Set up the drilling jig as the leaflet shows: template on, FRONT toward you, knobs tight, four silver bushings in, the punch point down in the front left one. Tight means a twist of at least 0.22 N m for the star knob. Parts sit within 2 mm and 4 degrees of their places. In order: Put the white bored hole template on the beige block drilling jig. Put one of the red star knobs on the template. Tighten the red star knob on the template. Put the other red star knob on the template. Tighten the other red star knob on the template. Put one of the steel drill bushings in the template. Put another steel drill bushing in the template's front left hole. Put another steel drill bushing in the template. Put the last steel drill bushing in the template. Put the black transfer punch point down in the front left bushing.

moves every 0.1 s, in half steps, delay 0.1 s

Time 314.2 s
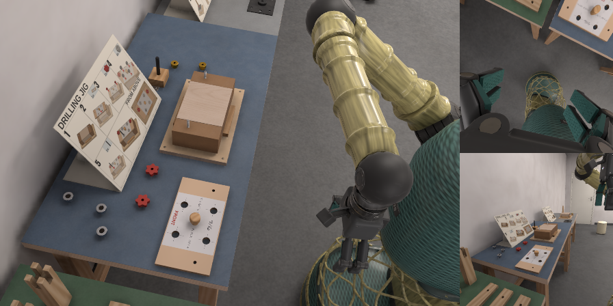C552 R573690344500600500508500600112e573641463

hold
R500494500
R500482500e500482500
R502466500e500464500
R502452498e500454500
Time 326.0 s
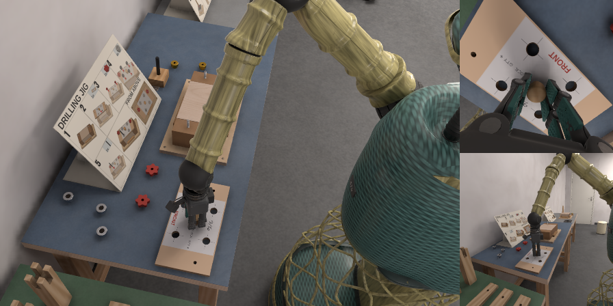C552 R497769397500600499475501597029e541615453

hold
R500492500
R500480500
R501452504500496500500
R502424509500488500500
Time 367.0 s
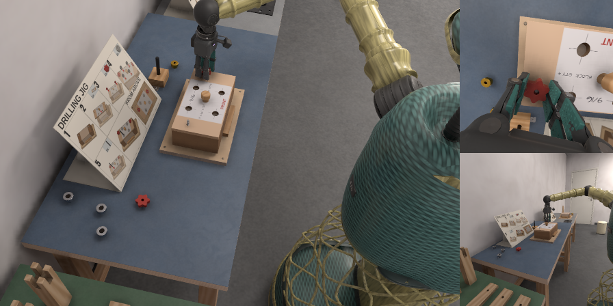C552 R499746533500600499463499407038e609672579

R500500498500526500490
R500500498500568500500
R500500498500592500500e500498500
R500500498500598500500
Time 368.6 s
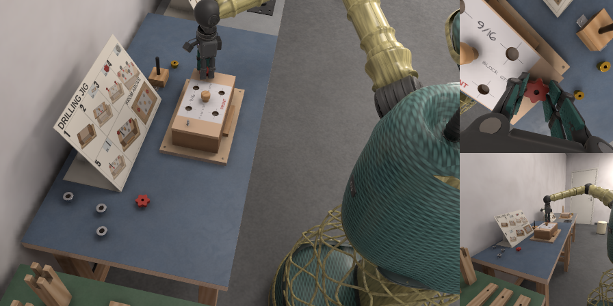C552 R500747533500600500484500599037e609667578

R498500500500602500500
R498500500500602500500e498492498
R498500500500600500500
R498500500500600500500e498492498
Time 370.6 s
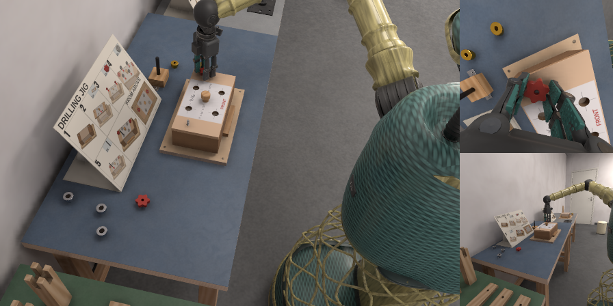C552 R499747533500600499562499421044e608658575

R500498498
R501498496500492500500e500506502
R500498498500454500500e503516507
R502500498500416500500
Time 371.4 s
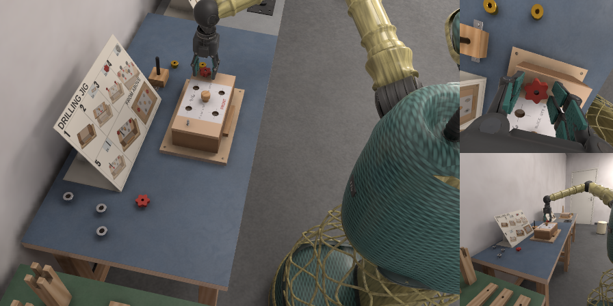C552 R500747533500600499600500490054e608661576

R500500500500398500500
R500500498500400500500e501514504
R500498498500400500500
R500498500500400500500
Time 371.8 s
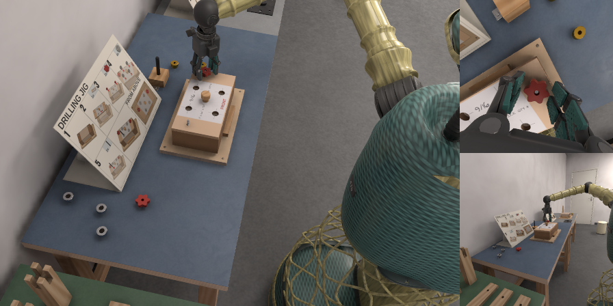C552 R500747533500600499579500561054e608664577

R500498500500400500500e501512504
R500500498500400500500
R500500498500400500500
R500498498500400500500e502510502
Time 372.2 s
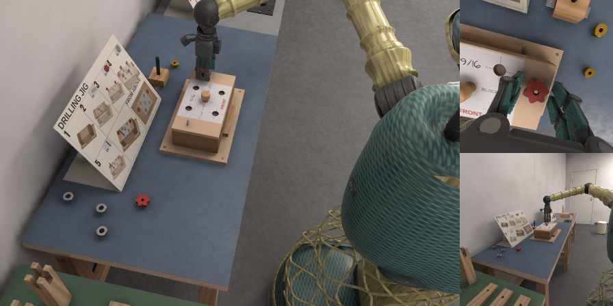C552 R500747533500600499515501599054e608666577

R500498498500398500500
R500500498500400500500
R500500500500400500500e503512505
R500500498500400500500
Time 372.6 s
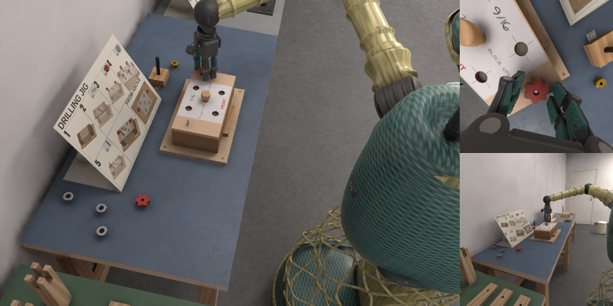C552 R499747533500600500443500582054e609668578

R500500500500400500500
R498498498500398500500
R500498498500398500500e502510502
R500498498500400500500
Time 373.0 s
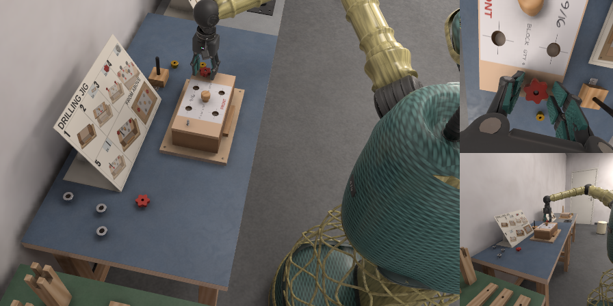C552 R499747533500600500402500520054e609669578

R500500500500400500500
R500498498500400500500e500508502
R501498496500400500500
R500498498500400500500
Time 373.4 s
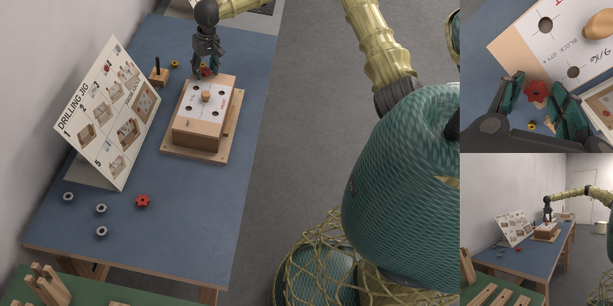C552 R499747533500600500415500447054e609671579

R500500500500400500500e502508502
R500500498500422500500
R500500498498462500500
hold
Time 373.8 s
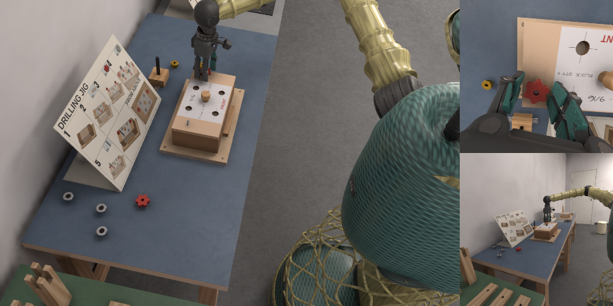C552 R500747533500600500462500407054e609672579

R500498498500500500500
hold
R500498498500500500460
R500498500500500500460
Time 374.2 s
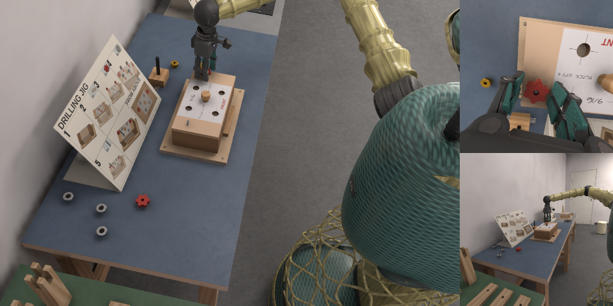C552 R499747533500600499463499407054e609672579

R500500500500500500460
R500500498500500500461
hold
hold
R500500498500524500500
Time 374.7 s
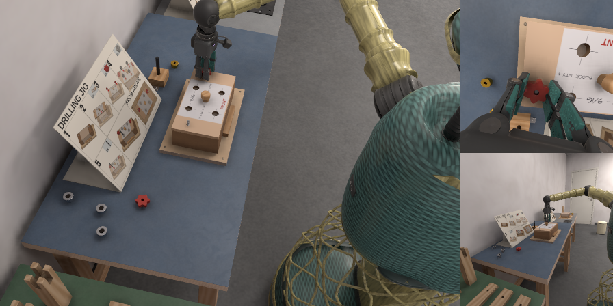C552 R499747533500600499464499407038e609672579

R500500498500566500500
R500500498500594500500e500500500
R500500498500602500500
R500500498500602500500
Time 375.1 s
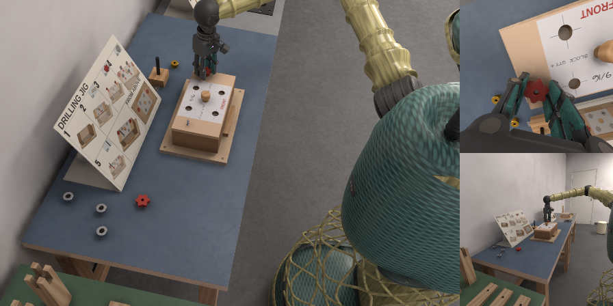C552 R499747533500600499423499437038e609672579

R500500498500602500500e498494498
R500500498500602500500
R500500498500604500500e502498500
R500500498500604500500
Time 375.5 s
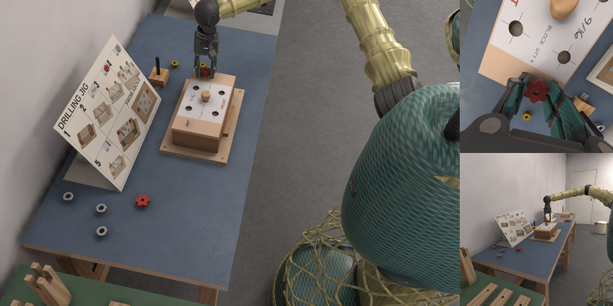C552 R500747533500600499400500509038e609670579

R498500498500604500500
R498500498500602500500e498494498
R498500498500602500500
R498500500500604500500
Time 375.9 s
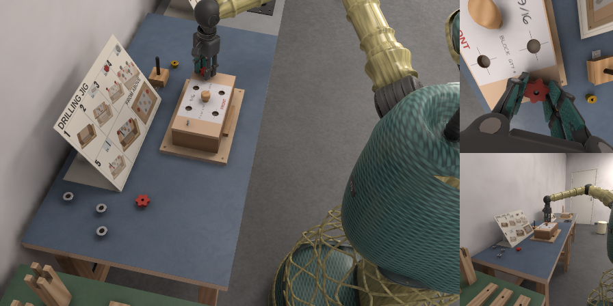C552 R500747533500600499435500576038e609669578

R500500500500604500500e498492498
R500500500500604500500
R500500500500602500500e498494498
R498500500500604500500
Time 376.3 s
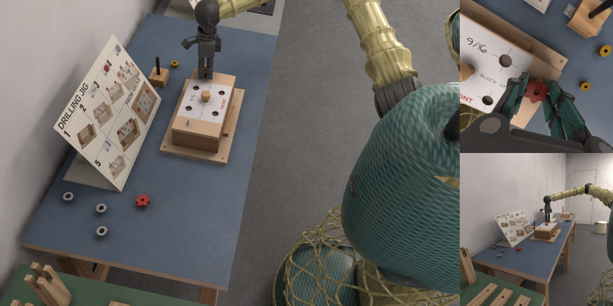C552 R500747533500600499507501600037e609667578

R498500500500604500500e497492497
R498500500500604500500
R500500500500602500500e498492498
R500500500500602500500
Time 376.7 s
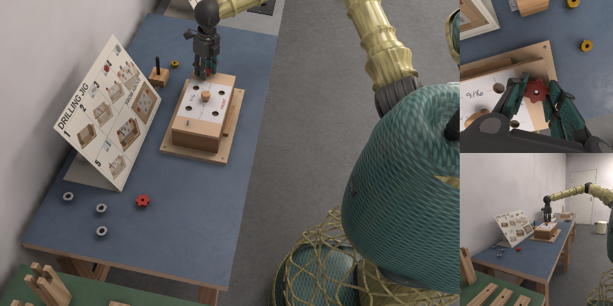C552 R500747533500600500575501566037e609665577

R500500500500604500500e497490495
R500500500500604500500
R500500500500602500500e497490495
R500500500500600500500
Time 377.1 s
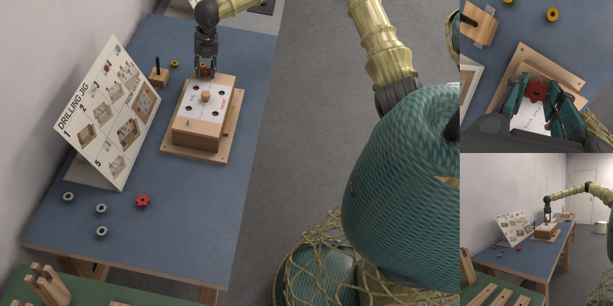C552 R500747533500600500600500495037e608663576

R500500500500590500500e498492498
R500500500500576500500
R500500500500558500500
R500500500500544500500
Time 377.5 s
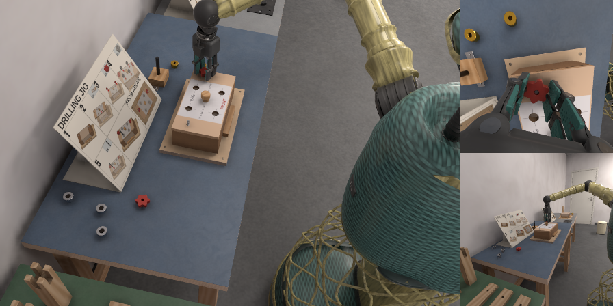C552 R499747533500600499577500437037e608660576

R500500500500530500500
R500500500500520500500e500502500
R500500498500512500500
R500500498500506500500
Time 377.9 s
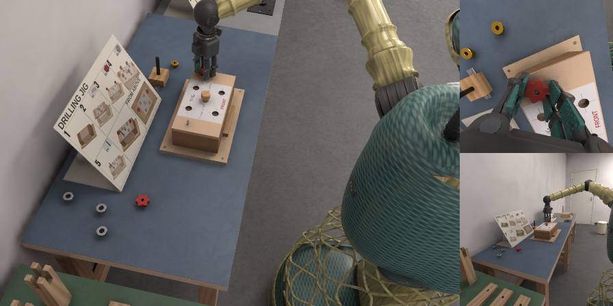C552 R499747533500600499563499422037e608659575

hold
hold
R500500500500500500516
hold
hold
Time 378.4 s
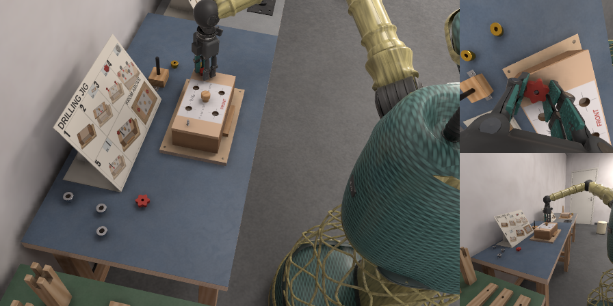C552 R499747533500600499561499421038e608659575

R500498498
R500498498500486500500
R500498498500450500500
R500500498500420500500e503514507
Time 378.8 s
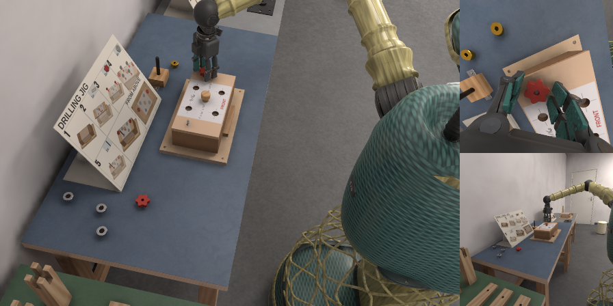C552 R499747533500600499564499424054e608659575

R500500498500408500500
R502500500500408500500e501514504
R500498498500408500500
R500498498500422500500e501514504
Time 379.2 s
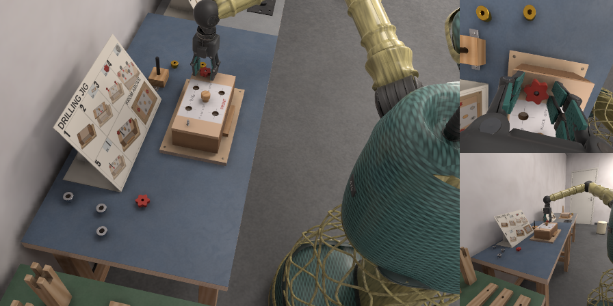C552 R500747533500600499597500477054e608662576

R500498498500458500500
R500500500500488500500
hold
hold
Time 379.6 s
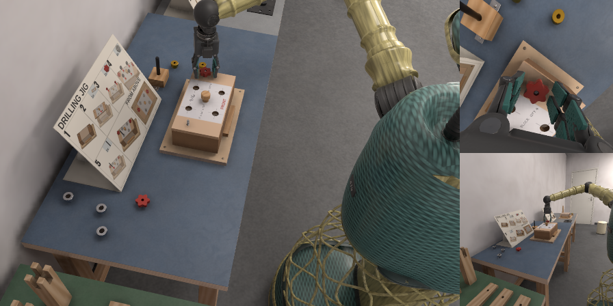C552 R499747533500600499599500514054e608664577

R500498498500500500460
R500500498500500500460
R500500498500500500460
R500500498500500500490
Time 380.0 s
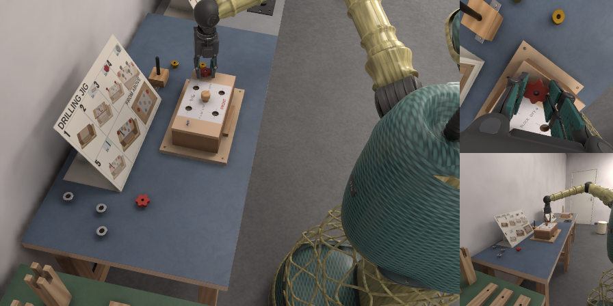C552 R500747533500600499599500514038e608664577

R500500498500506500490
R500500498500516500490
R500500498500522500500
R500500498500518500500
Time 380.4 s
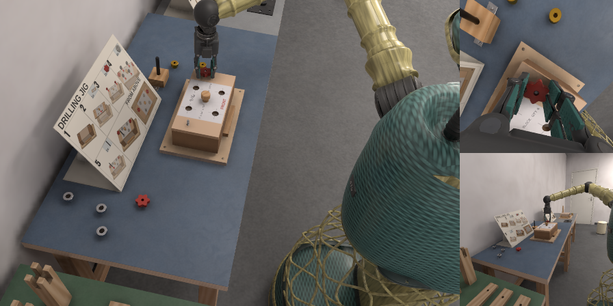C552 R500747533500600499600500506038e608663577

R500500498500510500500
hold
hold
R500500498500512500500
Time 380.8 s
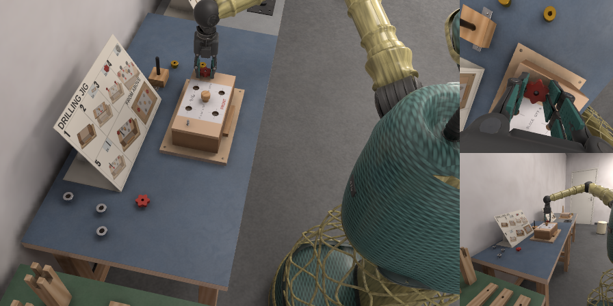C552 R500747533500600499600500500037e608663576

R500500498500524500500
R500500498500526500500
R500500498500520500500
R500500498500514500500e502506502
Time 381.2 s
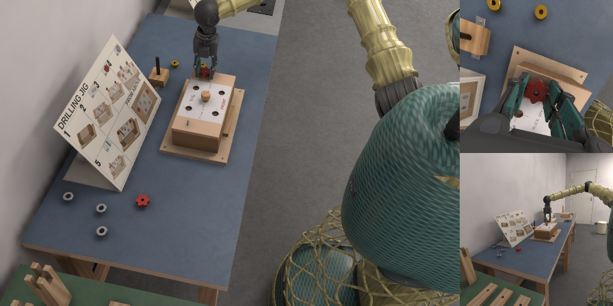C552 R500747533500600499599500484037e608662576

R500500498500510500500
hold
hold
R500500498500506500500
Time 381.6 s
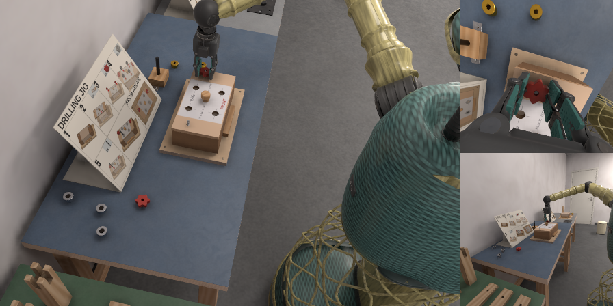C552 R500747533500600499598500479037e608662576

R500500498500516500500
R500500498500528500500
R500500498500534500500
R500500498500530500500
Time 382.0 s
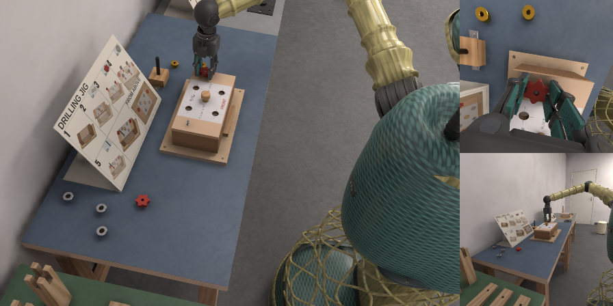C552 R500747533500600499593500464037e608662576

R500500498500522500500
R500500498500514500500
R500500498500510500500
hold
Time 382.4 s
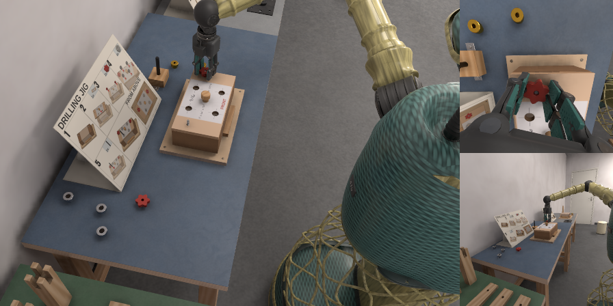C552 R500747533500600499587500451037e608660576

hold
R500500498500510500500e500506502
R500500498500522500500e500506502
R500500498500532500500
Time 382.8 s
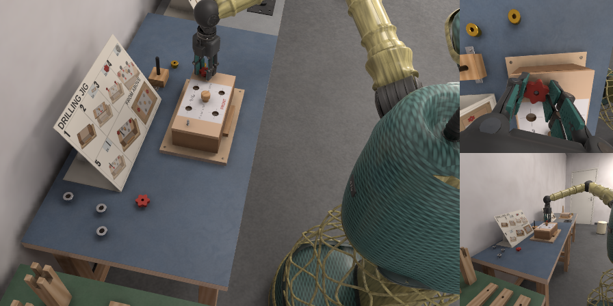C552 R500747533500600499584500445037e608661576

R500500498502538500500
R500500498502532500500
R500500498500522500500
R500500498500514500500
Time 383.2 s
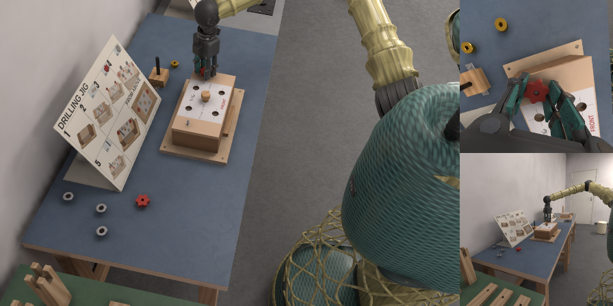C552 R500747533500600499568499427037e608660575

R500500498500510500500
hold
hold
R500500498500500500516
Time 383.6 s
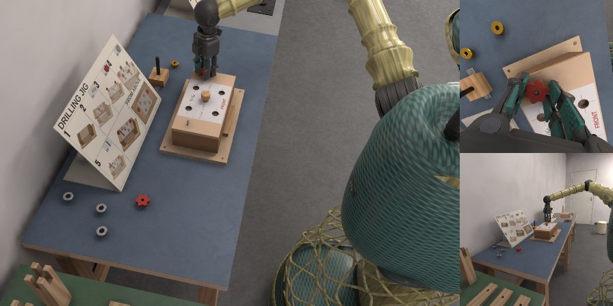C552 R500747533500600499564499423037e608659575

hold
hold
hold
R498498500502494500500
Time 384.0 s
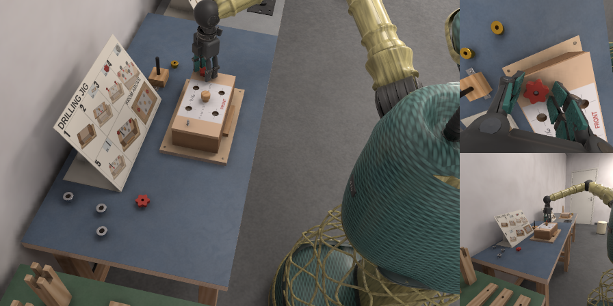C552 R500747533500600499564499423054e608659575

R498498500502462500500e501510504
R500498498500426500500
R502500498500410500500
R500500498500408500500e501514504
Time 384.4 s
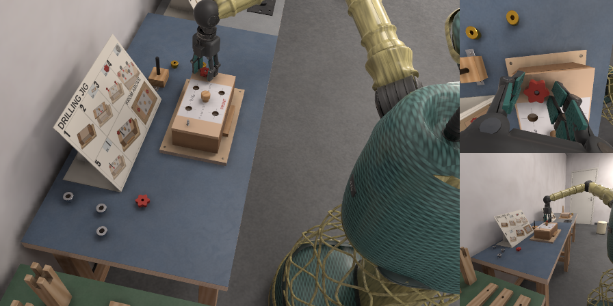C552 R500747533500600500587500451054e608661576

R498498498500408500500
R498498500500414500500
R500500500500446500500e500508502
hold
